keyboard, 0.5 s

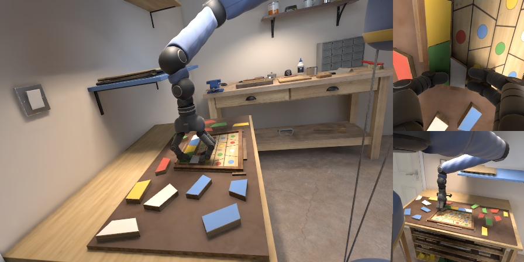R -61 348 697, -1 100 0, 98 1 -19, 38, tips 0 -32 158, 15 29 160, -15 29 161. Base. Camera 388, -5 32 94, 99 16 0

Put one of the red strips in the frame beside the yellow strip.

> a2 r19 e3 thumb 0 1 0 middle 0 2 0
